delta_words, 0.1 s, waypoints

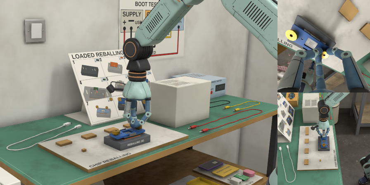R -1 377 1211, -1 100 0, 66 1 75, 13, tips 0 -12 144, 11 11 145, -10 -11 138. Camera 445, 0 22 98, 100 -2 0

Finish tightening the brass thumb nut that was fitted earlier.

R right 5 down 1 tipaway 0 open 3t500497500i503502500m497502500
